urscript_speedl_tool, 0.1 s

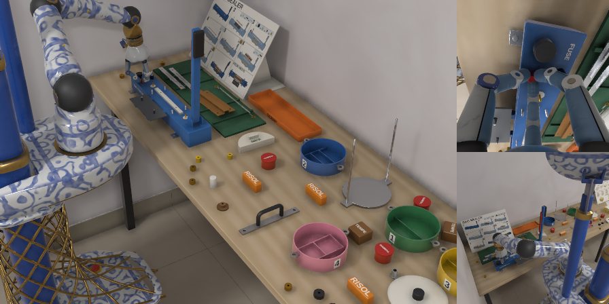R -323 1179 2135, 8 100 3, 98 -9 19, 7, tips 0 -13 145, 9 5 145, -10 6 145. Base. Camera 1245, 0 58 82, 100 0 0

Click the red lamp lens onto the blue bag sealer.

speedl(in_tool([0.001, 0.002, -0.017, 0.00, 0.00, -0.04]), a=5)
rq_move(255)
set_thumb([0.000, -0.044, 0.030])
set_index([0.060, 0.037, 0.047])
set_middle([-0.059, 0.036, 0.046])
set_base([0.000, 0.000, 0.00])
